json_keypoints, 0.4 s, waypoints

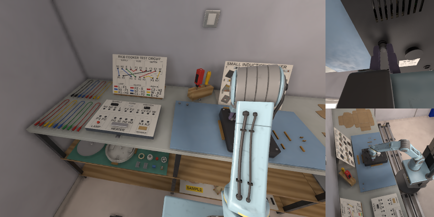R 574 -107 85, 1 0 -100, 0 -100 0, 14. Base. Camera 22 198 598, 74 12 -67, 16 -99 0
{"arm": {"points": [573.7, -106.7, 205.4, 574.3, -90.0, 85.3, 574.4, -124.5, 85.5]}, "base": [0.0, 0.0, 0.000]}

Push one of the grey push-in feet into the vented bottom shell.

{"arm": {"points": [574.2, -107.3, 211.4, 574.4, -97.3, 91.4, 574.5, -117.3, 91.4]}, "base": [0.0, -0.2, 0.000]}
